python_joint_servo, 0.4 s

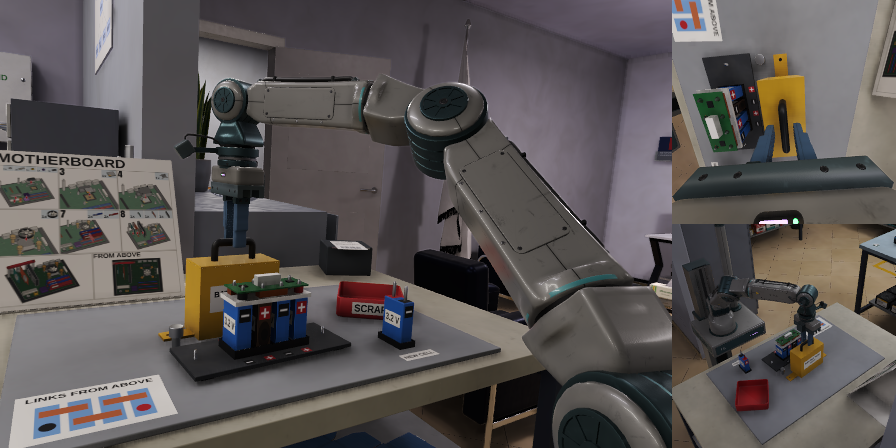R joints 14 46 58 59 -38 92 -63, 654 128 163, 0 0 -100, 100 9 0, 26. Torso joints 571. Base. Camera -85 383 289, 85 -52 -12, -52 -85 6
arm.servo_j([0.247, 0.808, 1.016, 1.028, -0.665, 1.605, -1.094])
arm.gripper.move(0.026)
torso.move(0.571)
base.move(0.000, 0.000, 0.000)

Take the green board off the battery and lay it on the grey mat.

arm.servo_j([0.393, 0.673, 1.106, 1.264, -0.594, 1.545, -1.035])
